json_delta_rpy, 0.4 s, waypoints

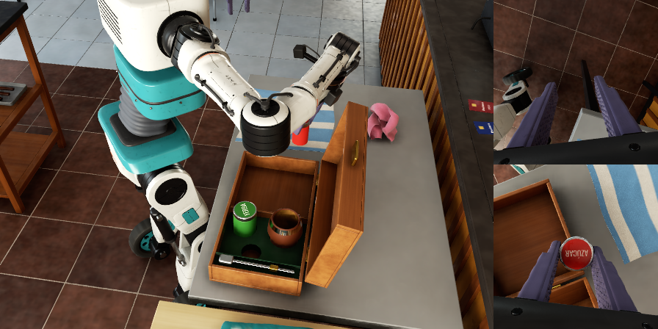R 287 -340 183, -10 29 -95, 94 35 1, 40. L 449 299 178, 0 0 -100, 98 -20 0, 50. Base. Camera -312 -1118 973, 35 63 -69, 87 -49 0

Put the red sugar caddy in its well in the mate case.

{"right": {"position": {"x": -133.6, "y": -99.5, "z": 2.0}, "rotation": {"roll": 0.2, "pitch": 0.5, "yaw": -13.9}, "grip": 0.24}, "left": {"position": {"x": -0.1, "y": 0.1, "z": 0.1}, "rotation": {"roll": 0.0, "pitch": 0.0, "yaw": -0.2}}, "base": {"forward": -0.2, "left": 0.1, "turn_left": 0.0}}
